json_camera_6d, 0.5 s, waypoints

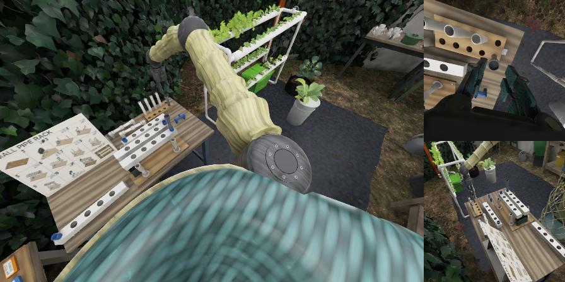R -357 -388 1061, 1 56 83, 70 -59 40, 40. Base. Camera 853, 0 -55 -83
{"arm": {"position": [-0.357, -0.388, 1.061], "rotation": [-0.715, -0.576, 0.396, 0.699, -0.594, 0.398], "gripper": 0.040}, "base": [0.000, 0.000, 0.000]}

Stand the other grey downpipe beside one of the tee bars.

{"arm": {"position": [-0.359, -0.354, 1.110], "rotation": [-0.716, -0.581, 0.388, 0.699, -0.597, 0.395], "gripper": 0.040}, "base": [0.000, 0.000, 0.000]}
